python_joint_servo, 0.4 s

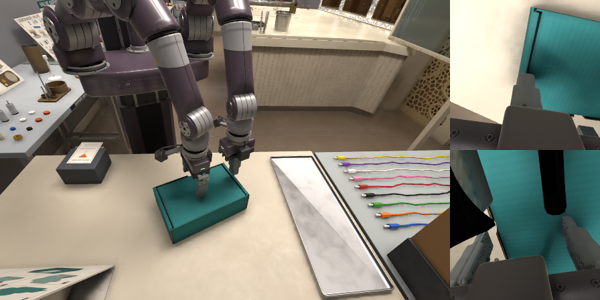R joints -24 57 16 83 5 31 -68, 439 -10 96, -11 0 -99, 99 -3 -11, 94. L joints -10 44 32 80 0 25 9, 471 113 111, 0 0 -100, -3 -100 0, 0. Torso joints 825. Base. Camera 841 -179 581, -63 43 -64, 52 85 6
right.servo_j([-0.420, 0.987, 0.281, 1.441, 0.079, 0.535, -1.193])
right.gripper.move(0.094)
left.servo_j([-0.183, 0.768, 0.557, 1.389, 0.000, 0.430, 0.156])
left.gripper.move(0.000)
torso.move(0.825)
base.move(0.000, 0.000, 0.000)

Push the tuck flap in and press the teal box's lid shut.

right.servo_j([-0.289, 0.889, 0.314, 1.532, 0.028, 0.467, -1.279])
left.servo_j([-0.183, 0.767, 0.559, 1.390, 0.000, 0.428, 0.157])
